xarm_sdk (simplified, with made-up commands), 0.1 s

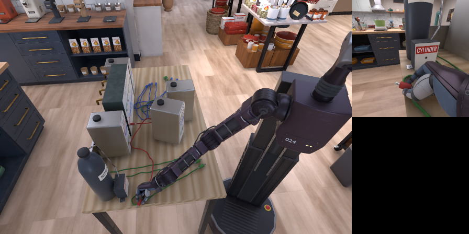R 450 -561 878, 66 -3 -75, -2 -100 3, 4, tips 13 27 104, 13 49 105, 6 37 60, -8 34 53, -18 33 48. Base. Camera 711 -254 1830, -64 -28 -71, -40 92 0
arm.set_servo_cartesian([450.3, -561.0, 877.6, 178.0, -41.0, 0.0])
arm.set_gripper_position(37)
arm.move_thumb(12.7, 27.1, 104.1)
arm.move_index(13.4, 49.3, 105.1)
arm.move_middle(5.6, 37.1, 60.0)
arm.move_ring(-8.2, 33.8, 53.1)
arm.move_little(-18.1, 33.0, 48.4)
base.move(0.0, 0.0, 0.0)

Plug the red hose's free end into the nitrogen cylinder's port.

arm.set_servo_cartesian([450.3, -561.1, 879.9, 178.0, -41.1, 0.0])
arm.set_gripper_position(0)
arm.move_thumb(16.6, 56.2, 90.1)
arm.move_index(19.3, 21.5, 90.2)
arm.move_middle(5.6, 37.1, 57.0)
arm.move_ring(-8.2, 33.8, 51.1)
arm.move_little(-17.1, 34.0, 46.5)
base.move(-0.1, -0.1, 0.0)
